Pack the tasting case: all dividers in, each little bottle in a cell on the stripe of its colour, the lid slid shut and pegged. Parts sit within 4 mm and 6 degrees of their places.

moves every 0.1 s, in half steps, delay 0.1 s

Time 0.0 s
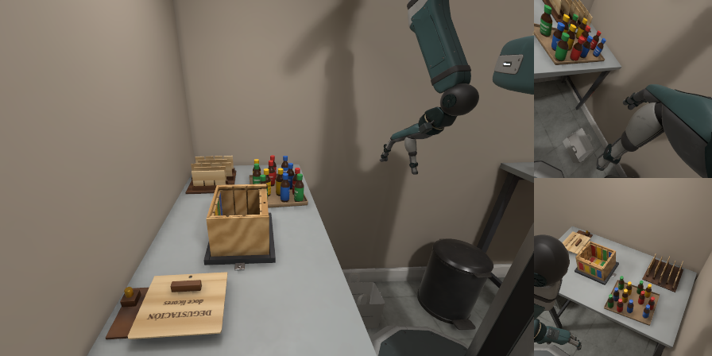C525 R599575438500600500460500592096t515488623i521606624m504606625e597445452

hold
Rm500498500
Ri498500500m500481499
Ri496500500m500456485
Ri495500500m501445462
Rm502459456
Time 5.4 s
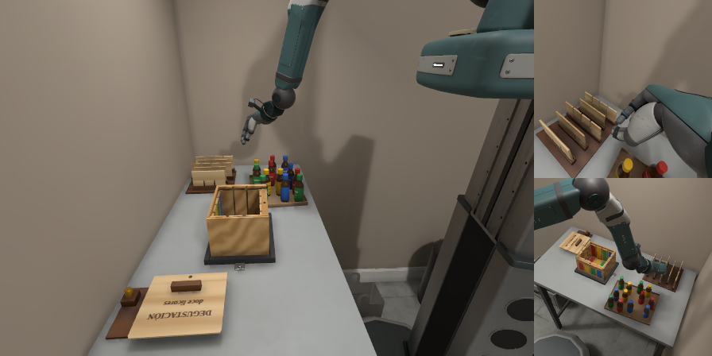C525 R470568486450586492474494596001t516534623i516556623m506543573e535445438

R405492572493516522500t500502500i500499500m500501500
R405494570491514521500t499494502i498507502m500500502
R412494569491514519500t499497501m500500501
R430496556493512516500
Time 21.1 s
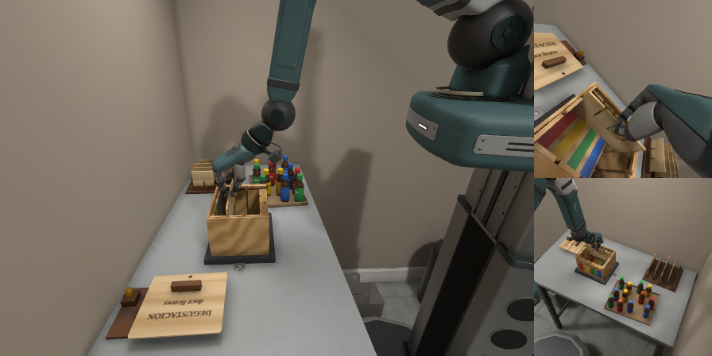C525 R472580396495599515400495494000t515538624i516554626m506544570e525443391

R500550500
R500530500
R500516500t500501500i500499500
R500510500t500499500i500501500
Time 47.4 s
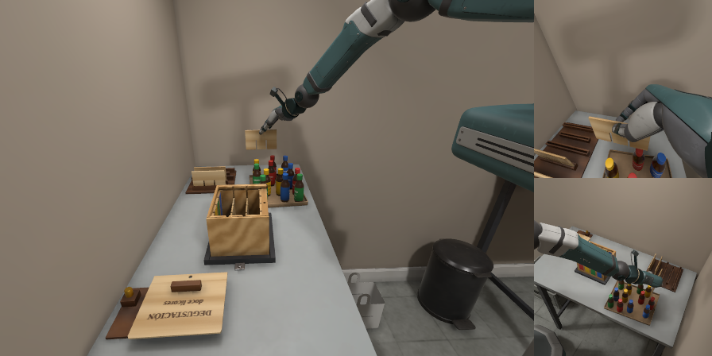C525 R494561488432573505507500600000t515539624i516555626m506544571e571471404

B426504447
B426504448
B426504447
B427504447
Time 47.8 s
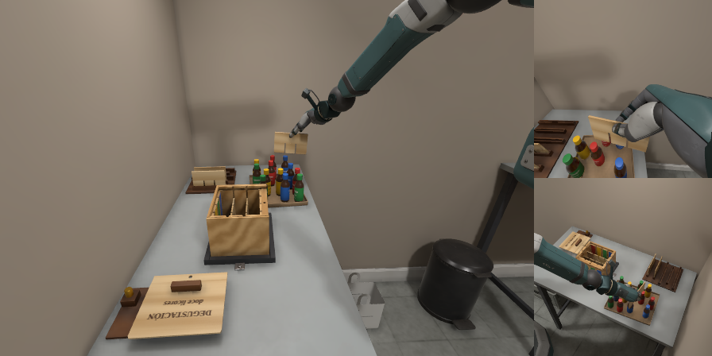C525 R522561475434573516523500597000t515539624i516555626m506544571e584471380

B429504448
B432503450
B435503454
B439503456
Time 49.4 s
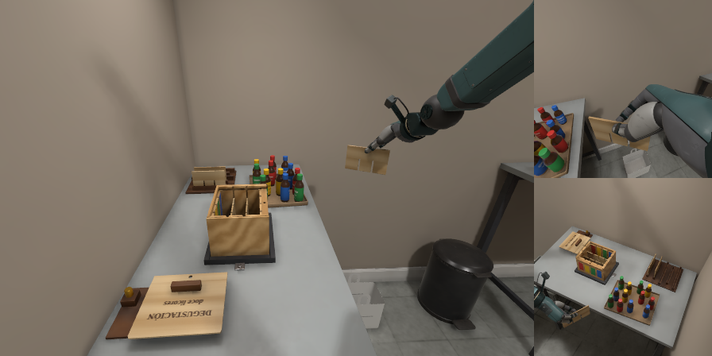C525 R572561433443573538555500583000t515539624i516555626m506544571e599471319

hold
hold
hold
hold
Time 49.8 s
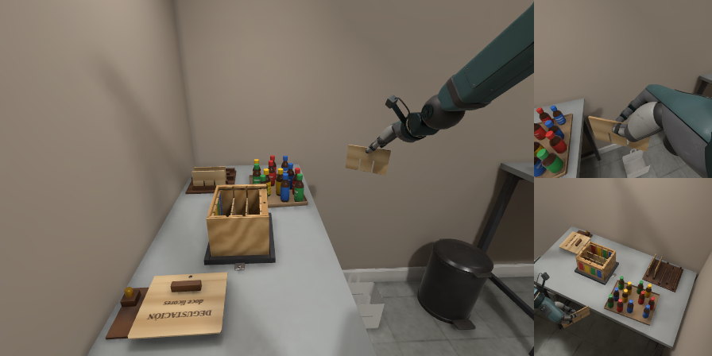C525 R573561433443573538555500583000t515539624i516555626m506544571e600471319

hold
R492498496500498500500 B500500500
R481498491
R461498482500494500500
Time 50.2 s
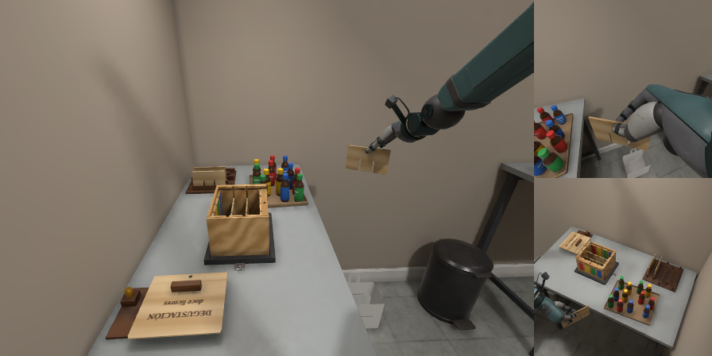C525 R573561433443573538555500583000t515539624i516555626m506544571e599471319

R444498472500490500500
R422496461500488500500
R405494454500484500500
R391492447500482500500
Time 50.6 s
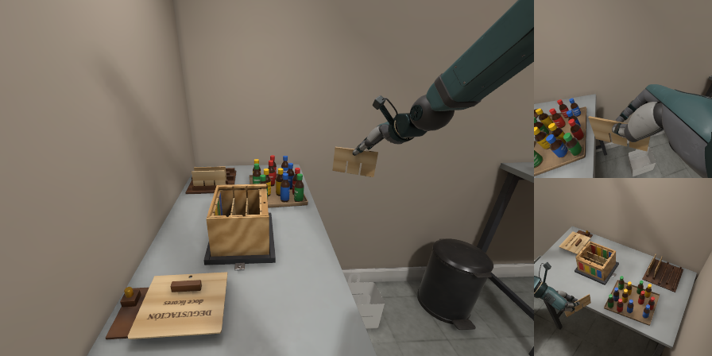C525 R562560427441573534550500587000t515539624i516555626m506544571e595467317

R385492445500480500500
R383492445500480500500
R383496445500480500500
R383496445500480500500
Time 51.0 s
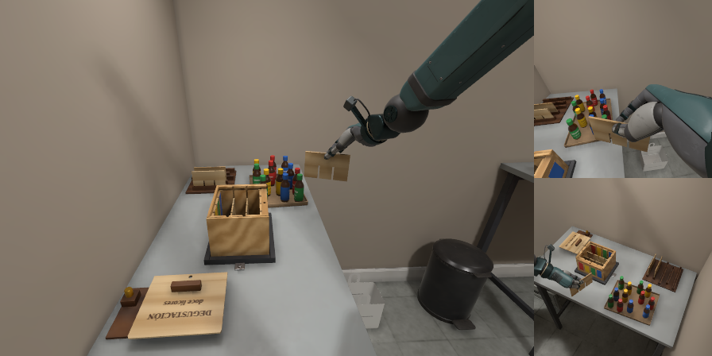C525 R538559416437573526538499593000t515539624i516555626m506544571e585464313

R383498443500480500500
R383500443500480500500
R381502443500480500500
R383504445500480500500
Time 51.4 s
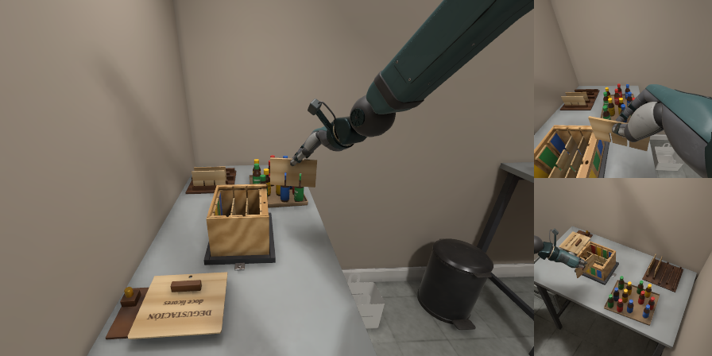C525 R511559402434574516523499597000t515539624i516555626m506544571e574463308

R385504445500480500500
R393504447500482500500
R403502452500484500500
R420502461502486500500
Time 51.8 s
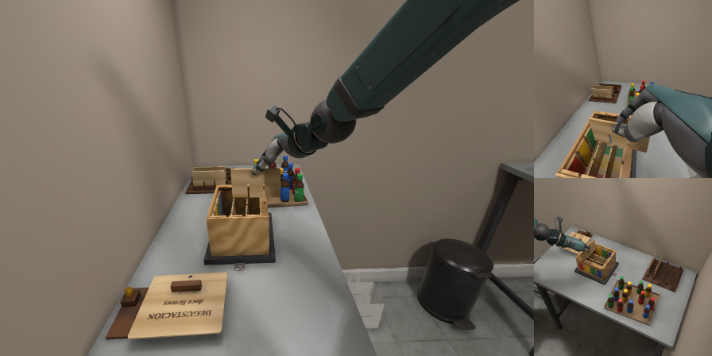C525 R490560392433574508511499599000t515539624i516555626m506544571e565467304

R440502470502490500500
R461500482500494502500
R477500489
R490500493
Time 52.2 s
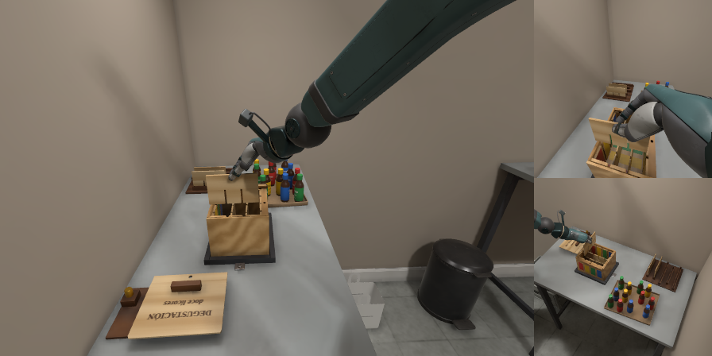C525 R476560385433574503503498600000t515539624i516555626m506544571e559471301

hold
hold
hold
hold
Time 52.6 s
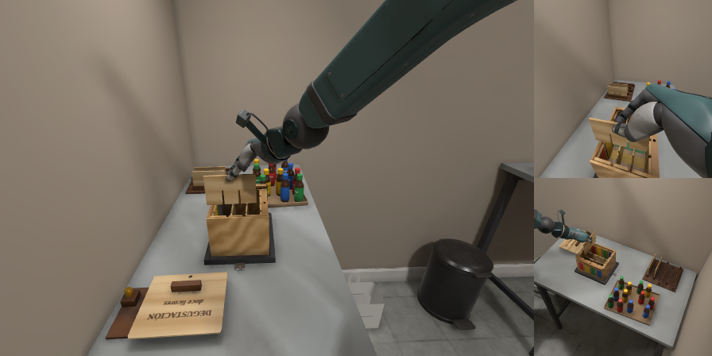C525 R476560385432574503503499600000t515539624i516555626m506544571e558472300

hold
hold
R514508507498502500500
R523518513496506500500
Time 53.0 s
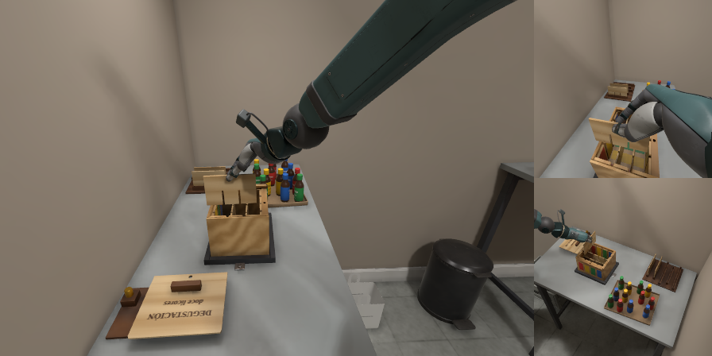C525 R476560385432574503503499600000t515539624i516555626m506544571e559472300

R519524511
R508522504
R498514500
R494506500
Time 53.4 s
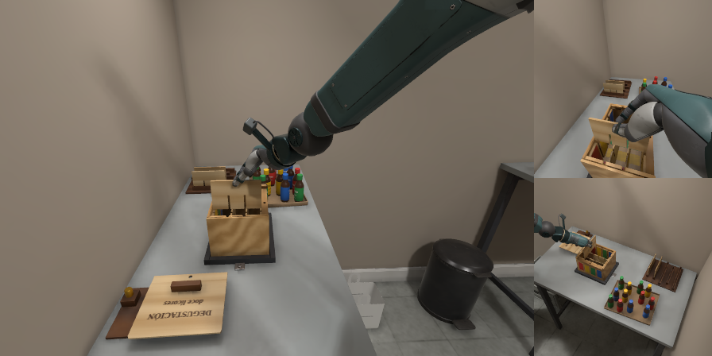C525 R479565387432574503505500600000t515539624i516555626m506544571e559474302

R496512500
R500520500
R500516498
hold
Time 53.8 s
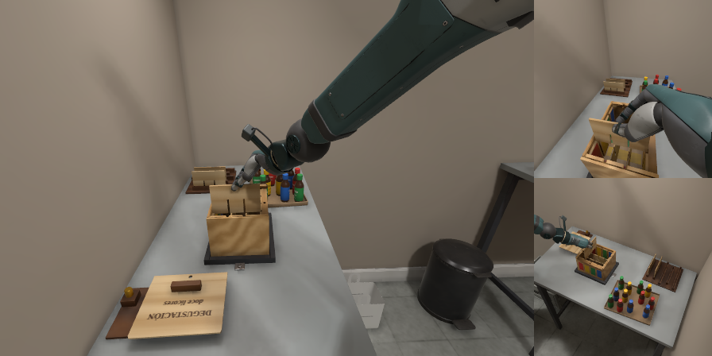C525 R478567387432574503505501600000t515539624i516555626m506544571e559477302

hold
R502500500
R502502500
R502518500
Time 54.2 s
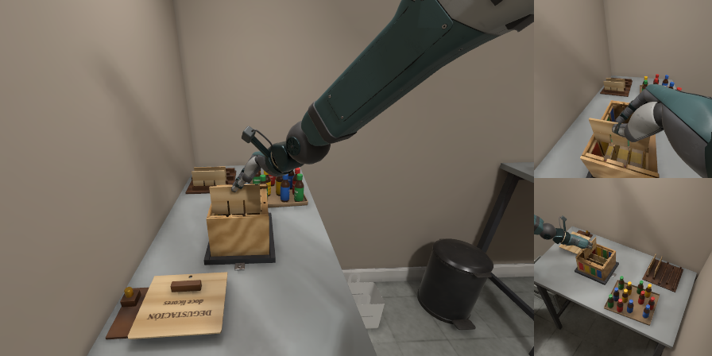C525 R478568387432574503505500600000t515539624i516555626m506544571e559478302

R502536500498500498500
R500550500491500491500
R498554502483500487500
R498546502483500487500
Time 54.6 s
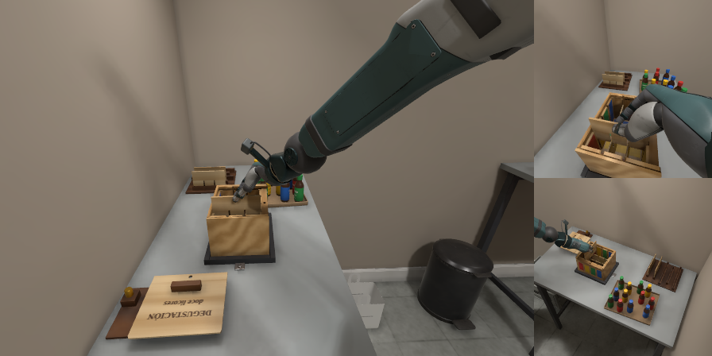C525 R478576387435576499505505600000t515539624i516555626m506544571e558483303

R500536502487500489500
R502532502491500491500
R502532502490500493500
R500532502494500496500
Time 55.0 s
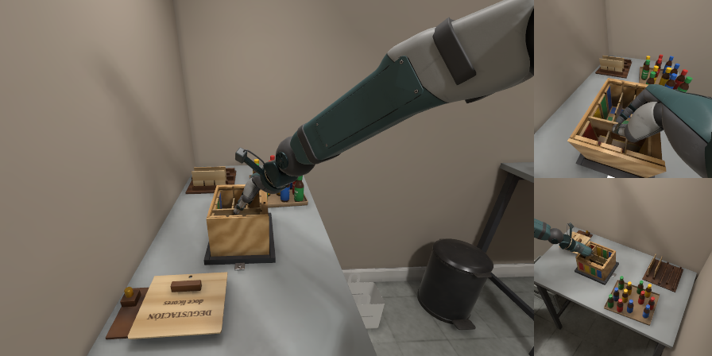C525 R478585387442581492506514599000t515538624i516555626m506544571e558494303

R500528500m500500499
R500522500t500501500i500499500
R500512500t500499500i500501500m500500501
R502506500t500497500i500504500m500500501
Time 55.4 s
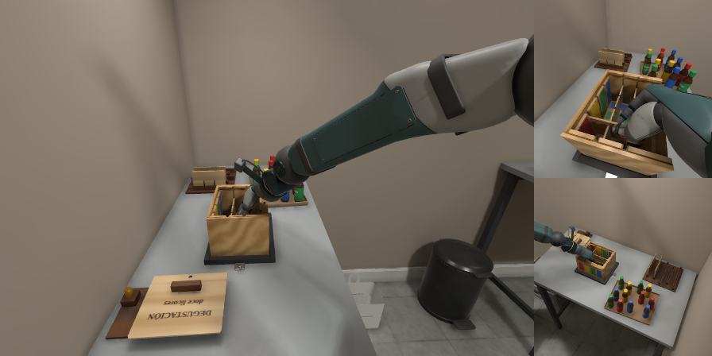C525 R478590387443581490506516599000t515538624i516555626m506544571e558503302

Rt500495500i499506500
Rt500495500i499506500m500500501
Rm500500502
R500494500
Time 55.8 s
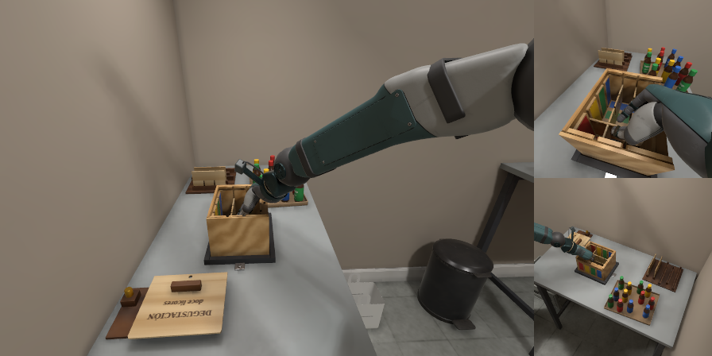C525 R478591387443581491506516599004t515533624i516561626m506544572e559504302

R500466500
R500438498m500500501
R509432487
R520446471
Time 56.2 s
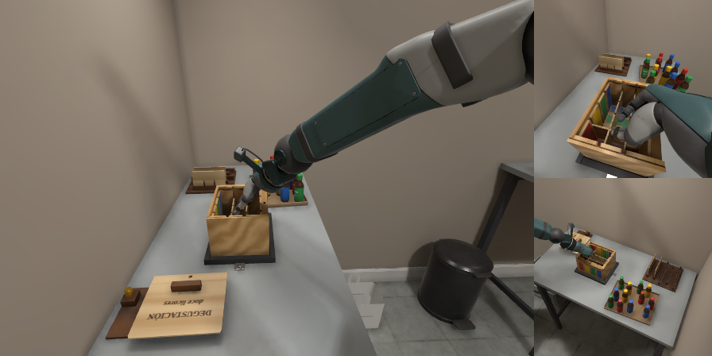C525 R478584387442581491506515599006t515532624i515562626m506544574e558495303

R538464444
R553480419498498498500
R562488406
R564492404500498500500
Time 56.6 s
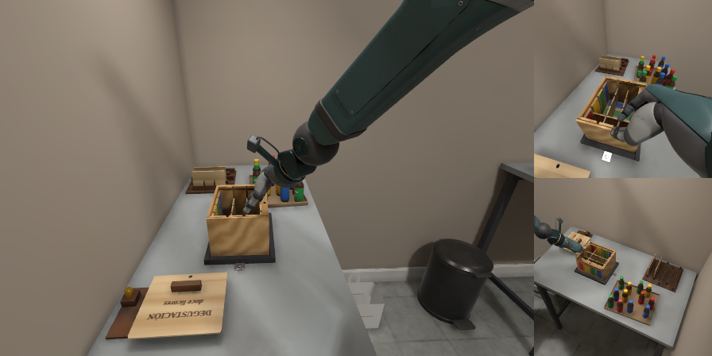C525 R485576376442581490506516599006t515532624i515562626m507544574e559472301

R562494406500498500500
R556496411
R542498428498498498500
R529500450498498498500
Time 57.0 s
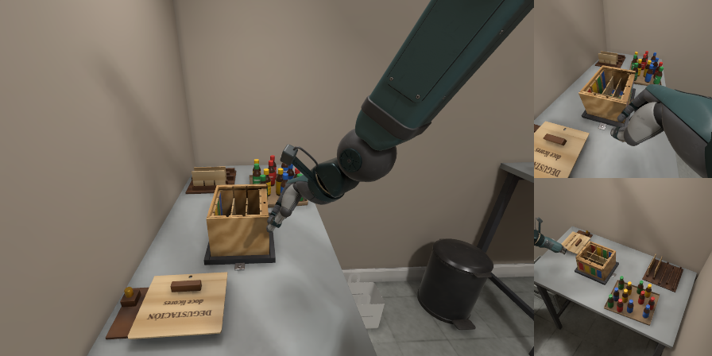C525 R499574357442581490505515599006t515532624i515562626m507544574e562455296

R514502473
hold
hold
hold
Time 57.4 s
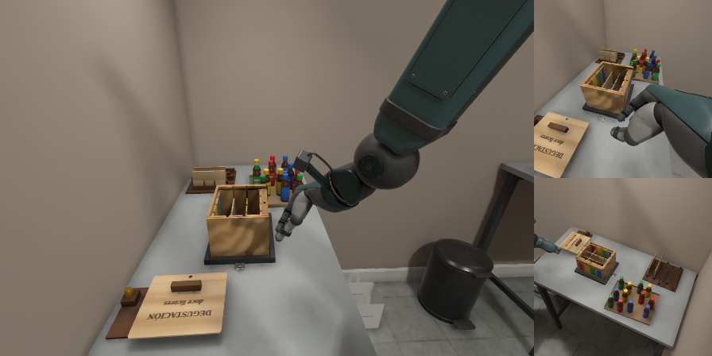C525 R503574350443581489504516599006t515532624i515562626m507544574e563452294

hold
B504500503
B511500508
B519500513
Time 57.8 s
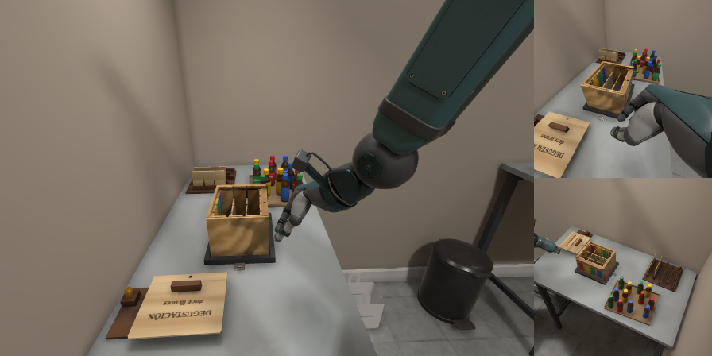C525 R502574350443581489503516599006t515532624i515562626m507544574e563452295

B526500518
B534501523
R500500498 B541501529
B548501533
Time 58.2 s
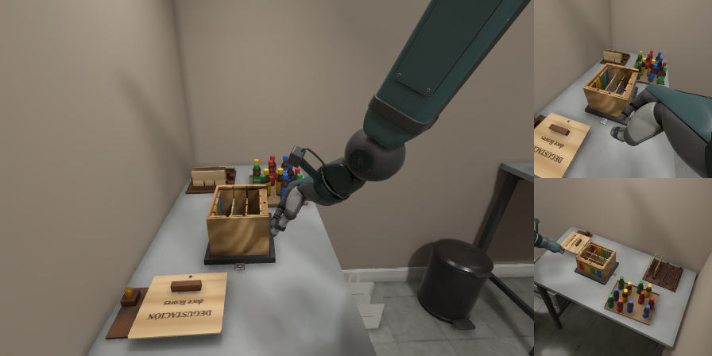C525 R500574355444581485497516599006t515532624i515562626m507544574e563452302

R500500502 B553502536
B559502542
B563502544
R500500500 B567503547
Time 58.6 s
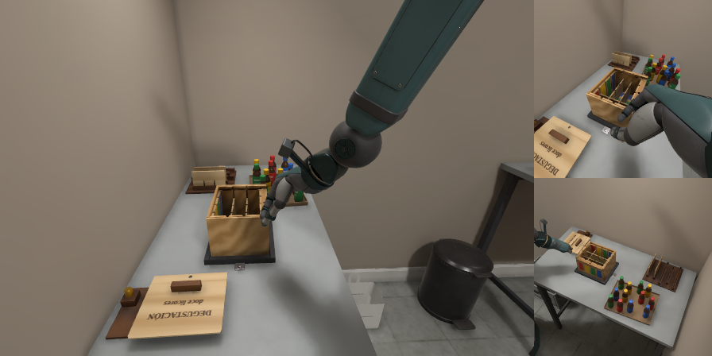C525 R495574363446581479486516598006t515532624i515562626m507544574e564452317

R500500500 B569503550
B572503550
B573503550
B573504553
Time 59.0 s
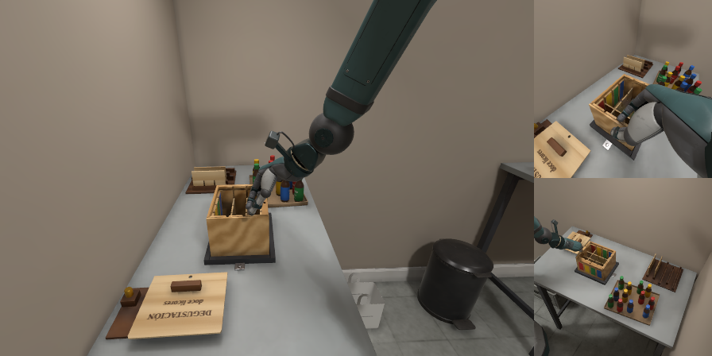C525 R486574373449581471472516595006t515532624i515562626m507544574e562452337

B573504552
B572504550
B570503547
B566503546
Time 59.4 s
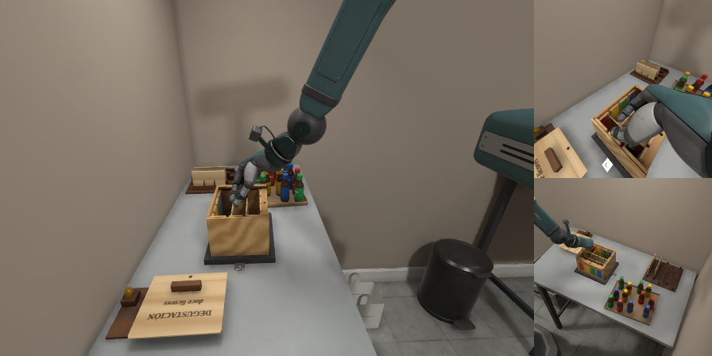C525 R477574381454581465459516590006t515532624i515562626m507544574e556452358

B563503544
B558503541
B553502536
B546502531
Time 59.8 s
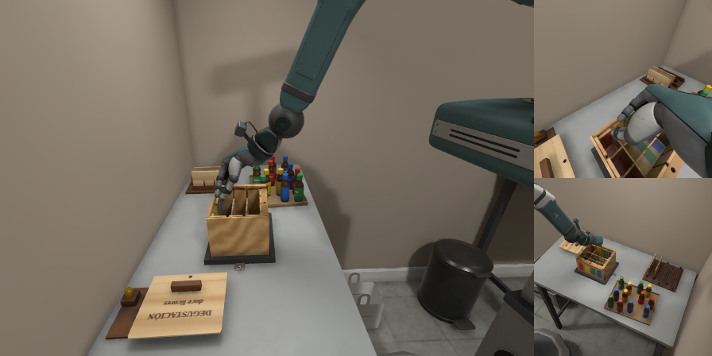C525 R467574388460581458446516583006t515532624i515562626m507544574e549452375

B540502528
B534502523
R500500500 B526501517
R502500502 B518501510
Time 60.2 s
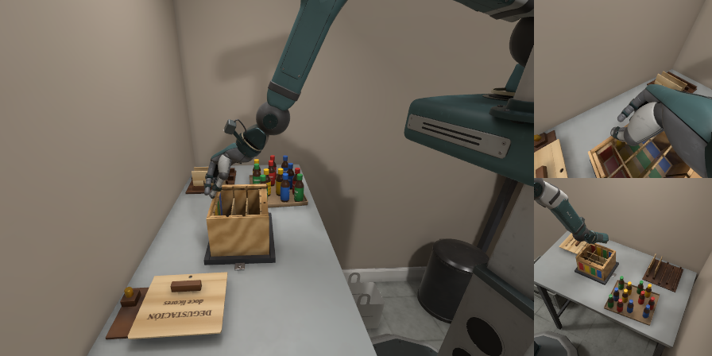C525 R460574391463581455440516578006t515532624i515562626m507544574e543452385

B510501506
hold
hold
hold
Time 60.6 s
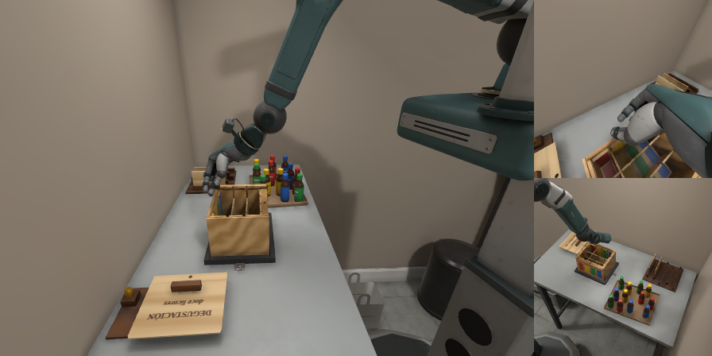C525 R459574393464581455439516578006t515532624i515562626m507544574e541452389

hold
hold
hold
hold
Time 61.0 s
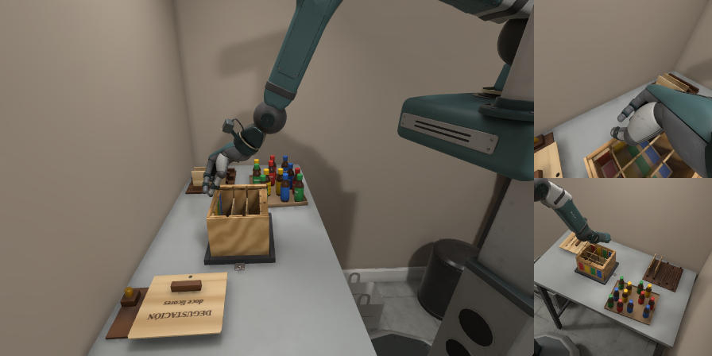C525 R459574393464581455439516577006t515532624i515562626m507544574e541452389

hold
hold
R496500530500506502500 B500500500
R490500562502510504500
R484500591502514506500
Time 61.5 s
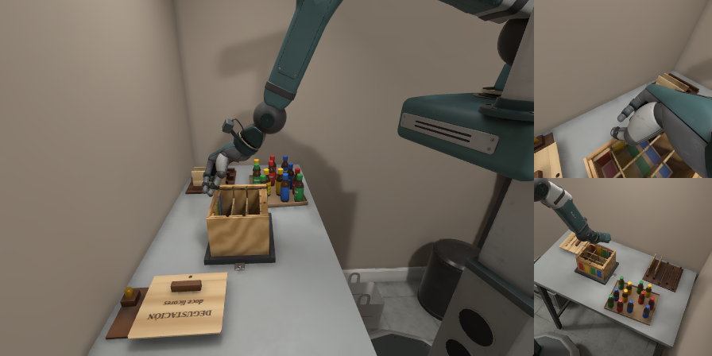C525 R459574394463581455440516578006t515532624i515562626m507544574e541452390

R483500609502518508500
R483500619503520508500
R483502621503518508500
R483504621503518508500
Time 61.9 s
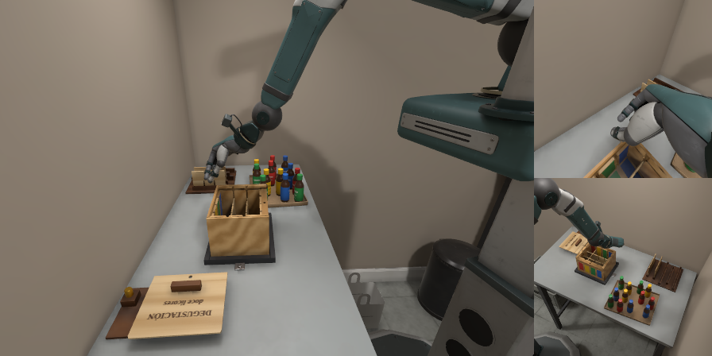C525 R455574416454580461449512585006t515532624i515562626m507544574e541456400

R483510621504518506500
R483516621504516506500
R483520621505516508500
R485524619505514508500
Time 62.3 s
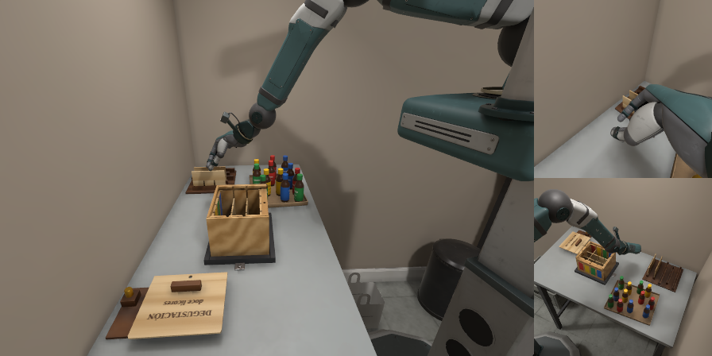C525 R450576441446578469459508591006t515532624i515562626m507544574e541465410

R485528617506514506500
R485528615504514506500
R485526609504512506500
R489520585504510506500
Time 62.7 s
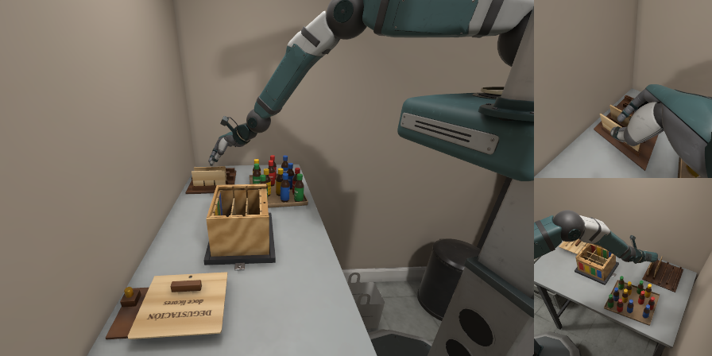C525 R446582465439576477469503595006t515532624i515562626m507544574e542480420

R494514558504506504500
R498508532
R499504516502502502500
hold
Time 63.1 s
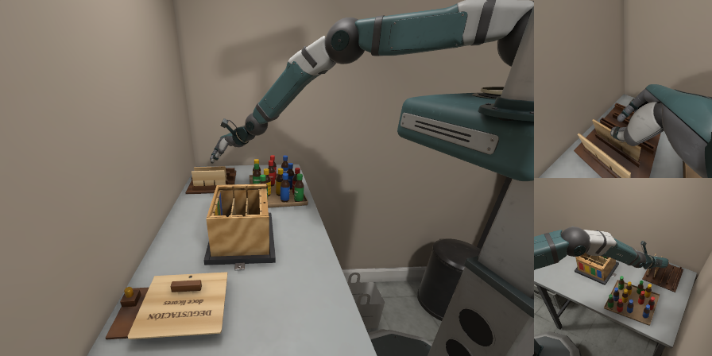C525 R443585478436575482473501596006t515532624i515562626m507544574e544491424

hold
hold
hold
hold
R492518494500498500500
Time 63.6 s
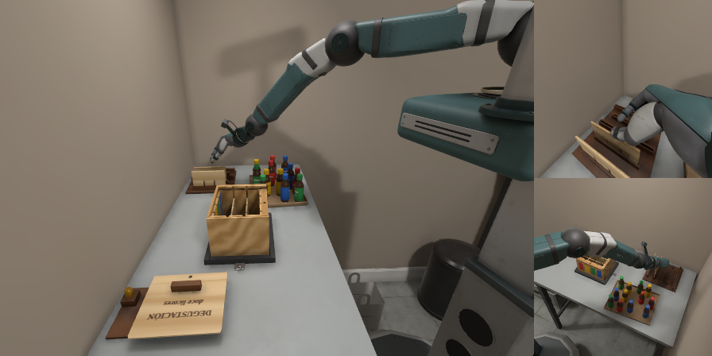C525 R443585479436575482474500596006t515532624i515562626m507544574e544492424

R487534487
R489538489500498500500
R494528496t500504500i500494500
R500518500
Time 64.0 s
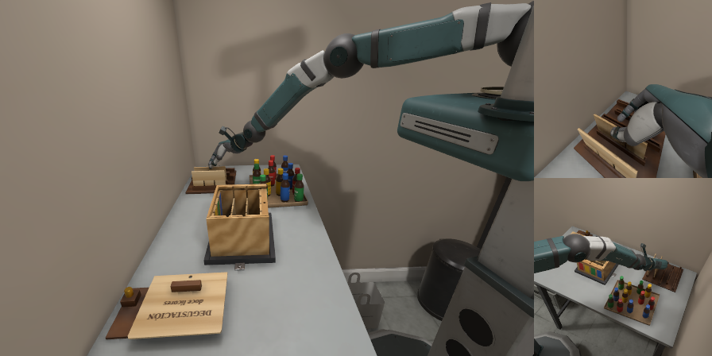C525 R441591477436575482472500596006t515532624i515562626m507544574e544499423

R502512500t500504500i501494500
Rt500504500i501494499
Ri501494499
Ri500496500
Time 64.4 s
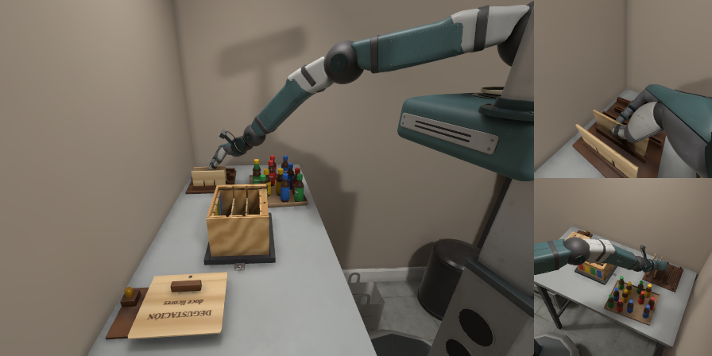C525 R441593477436575482472500596000t515537624i516555626m507544574e544502423

R500500500i500498499m500500499
Rt500502499i500498499m500500498
R500498500t501505499i501495499m500500497
R500478500t500505499
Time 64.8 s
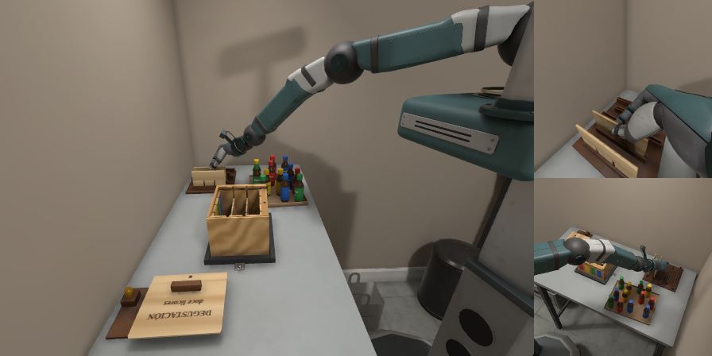C525 R441593477436575482472500596000t515536625i516552626m507544573e544502423

R500456500
R500436500
R500422500
R500404500
